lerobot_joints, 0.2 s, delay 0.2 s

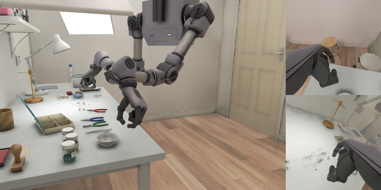R joints -17 10 127 -25 -101 75, 309 -399 838, 3 4 -100, 22 -98 -3, 17, tips 15 24 108, 23 68 109, 5 44 74, -11 40 66, -27 37 60. L joints 29 -13 70 -43 -86 106, 611 253 838, 36 -11 -93, 8 -99 15, 9, tips 15 -29 109, 22 -63 110, 5 -43 74, -11 -40 66, -27 -37 59. Torso joints 515. Base. Camera 1087 750 1108, -73 -64 -23, -66 75 0
{"right_j1.pos": -16.6, "right_j2.pos": 10.4, "right_j3.pos": 127.2, "right_j4.pos": -24.9, "right_j5.pos": -101.2, "right_j6.pos": 75.1, "right_grip.pos": 17, "right_thumb_x.pos": 15.4, "right_thumb_y.pos": 24.2, "right_thumb_z.pos": 108.2, "right_index_x.pos": 22.8, "right_index_y.pos": 68.1, "right_index_z.pos": 109.4, "right_middle_x.pos": 5.0, "right_middle_y.pos": 43.7, "right_middle_z.pos": 74.3, "right_ring_x.pos": -11.3, "right_ring_y.pos": 39.9, "right_ring_z.pos": 66.2, "right_little_x.pos": -27.0, "right_little_y.pos": 37.4, "right_little_z.pos": 59.7, "left_j1.pos": 28.6, "left_j2.pos": -12.9, "left_j3.pos": 70.2, "left_j4.pos": -42.9, "left_j5.pos": -86.0, "left_j6.pos": 105.6, "left_grip.pos": 9, "left_thumb_x.pos": 14.9, "left_thumb_y.pos": -29.4, "left_thumb_z.pos": 108.6, "left_index_x.pos": 22.4, "left_index_y.pos": -63.3, "left_index_z.pos": 109.6, "left_middle_x.pos": 5.0, "left_middle_y.pos": -43.4, "left_middle_z.pos": 74.1, "left_ring_x.pos": -11.3, "left_ring_y.pos": -40.5, "left_ring_z.pos": 65.6, "left_little_x.pos": -27.0, "left_little_y.pos": -37.4, "left_little_z.pos": 59.1, "t1.pos": 514.5, "forward.pos": 0.0, "left.pos": 0.0, "turn_left.pos": 0.0}

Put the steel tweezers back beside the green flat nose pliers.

{"done": true}
